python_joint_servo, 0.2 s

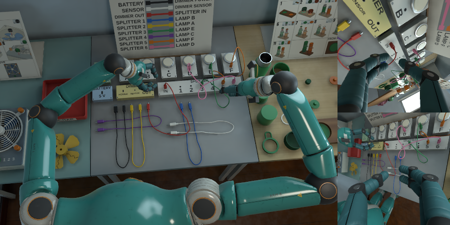R joints 146 121 -100 112 -54 76 -73, 437 -361 284, 34 47 -81, 17 -88 -44, 21, tips 0 -19 146, 12 18 147, -12 19 147. L joints 102 32 -54 80 -98 72 35, 579 -111 135, 14 -53 -84, 82 -41 40, 20, tips 0 19 145, 12 -17 146, -12 -19 147. Torso joints 391. Base. Camera -19 -120 1270, 37 -3 -93, -8 -100 0
right.servo_j([2.546, 2.110, -1.748, 1.957, -0.950, 1.328, -1.273])
right.gripper.move(0.021)
right.move_thumb(0.000, -0.019, 0.146)
right.move_index(0.012, 0.018, 0.147)
right.move_middle(-0.012, 0.019, 0.147)
left.servo_j([1.776, 0.551, -0.945, 1.394, -1.714, 1.255, 0.603])
left.gripper.move(0.020)
left.move_thumb(0.000, 0.019, 0.145)
left.move_index(0.012, -0.017, 0.146)
left.move_middle(-0.012, -0.019, 0.147)
torso.move(0.391)
base.move(0.000, 0.000, 0.000)

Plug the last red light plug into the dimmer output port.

right.servo_j([2.546, 2.110, -1.748, 1.957, -0.951, 1.329, -1.272])
right.move_thumb(0.000, -0.020, 0.146)
right.move_middle(-0.012, 0.020, 0.147)
left.servo_j([1.803, 0.611, -1.009, 1.581, -1.850, 1.249, 0.540])
left.gripper.move(0.021)
left.move_index(0.012, -0.018, 0.146)
